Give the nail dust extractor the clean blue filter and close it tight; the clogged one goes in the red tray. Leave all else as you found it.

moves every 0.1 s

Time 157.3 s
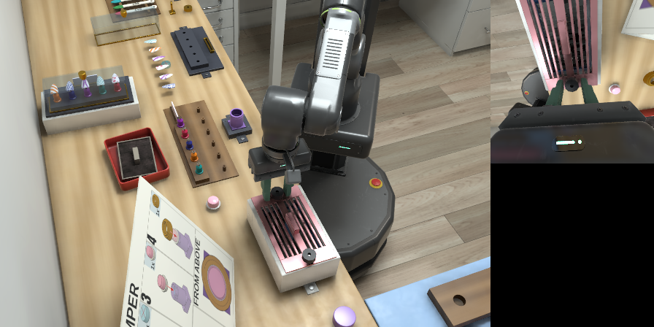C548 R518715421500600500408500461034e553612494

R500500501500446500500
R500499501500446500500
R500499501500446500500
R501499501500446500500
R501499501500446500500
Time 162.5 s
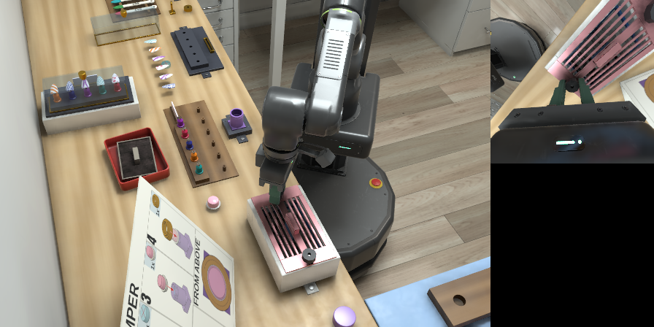C548 R519716420500600500458500409025e553612494

R499500501500538500500
R499500501500532500500
R499500501500527500500
R499500501500524501500
R499500501500520501500
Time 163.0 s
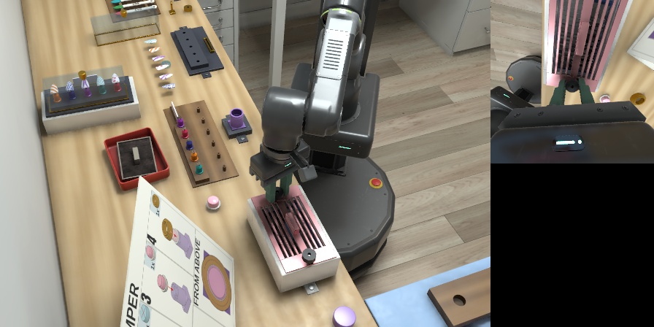C548 R519716420500600500416500446025e553612494

R499500501500515500500
R500500501500509500500
hold
hold
R500499500500502500514
hold
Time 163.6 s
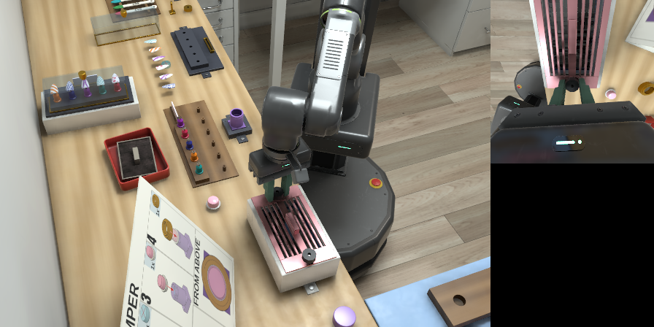C548 R518716421500600501410501457025e553612494

hold
hold
R500500501
hold
hold
hold
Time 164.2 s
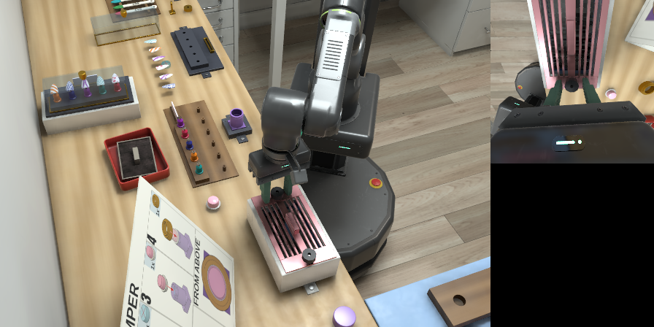C548 R518716420500600501409501459039e553612493

R500490501
R500481501499500500530
R501475503497500501500
R502474505494500502500
R503476507490499504500
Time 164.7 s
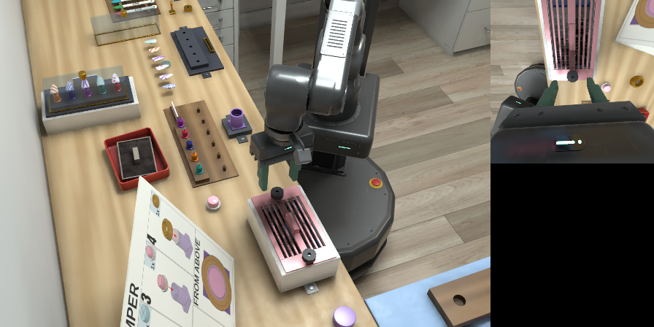C548 R519705422498600494409496459067e555610500

R503479508487499505500
R504480510486500506500
R504479510485500506500
R504478511484500506500
R504478511484499506500
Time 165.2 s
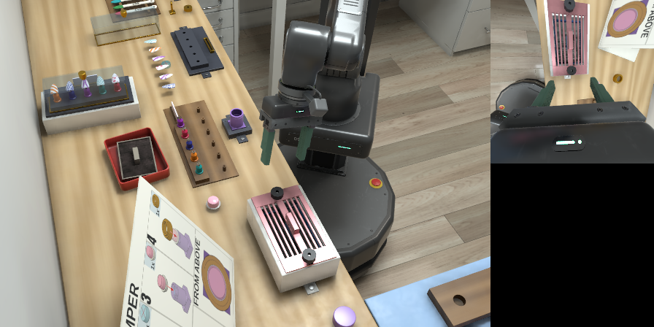C548 R521694427487593467411474462069e560604523

R504478510484499506500
R504478510484500506500
R504479510485500505500
R503481509487500505500
R502486506490500504500
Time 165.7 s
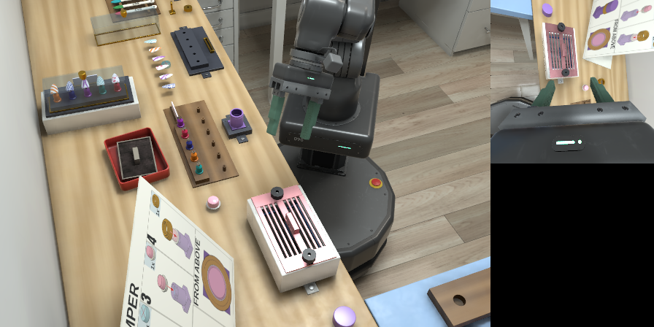C548 R523683432478579443415456471069e565604544

R502491504494500502500
R501496502497500501500
hold
hold
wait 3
R499501499
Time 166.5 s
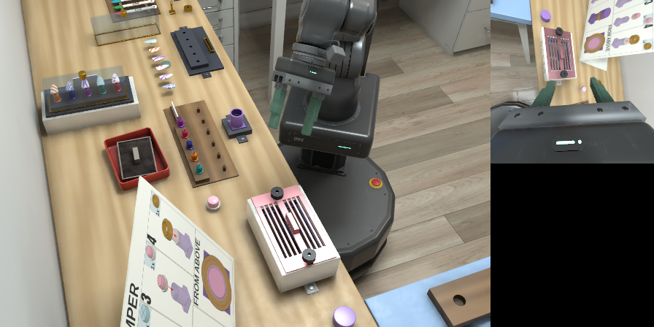C548 R523681432477577440416453473069e565604549

hold
hold
hold
hold
hold
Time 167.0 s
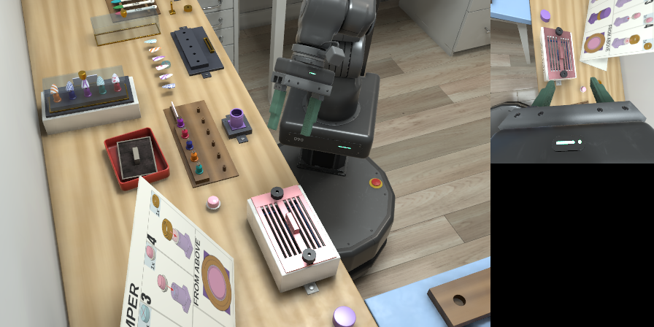C548 R523682432477577440416453473069e565604548

hold
hold
hold
hold
hold
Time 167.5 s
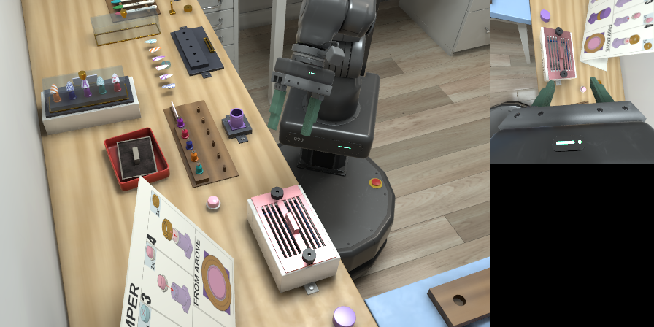C548 R523682432477577440416453473069e565604548

done
